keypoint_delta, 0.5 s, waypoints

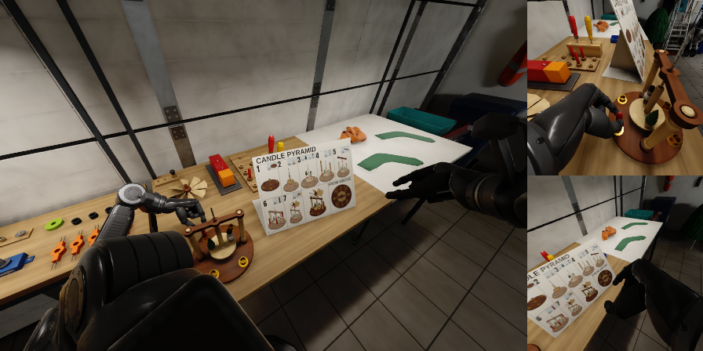R 290 270 280, -46 77 45, 70 0 71, 21, tips 15 21 124, 15 72 126, 6 44 75, -10 40 66, -21 39 59. L -219 516 358, 48 80 -36, -61 1 -79, 2, tips 15 -33 124, 16 -56 126, 6 -45 63, -10 -43 56, -22 -42 51. Base. Head 44 39. Camera 605, 0 64 77, 100 1 0

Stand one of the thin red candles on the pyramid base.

R500500500497500497503500503t500500500i500500500m500500500r500500500l500500500 L500513500502499504496499497t502482494i504518493m500500500r500500500l500500500 B500500500
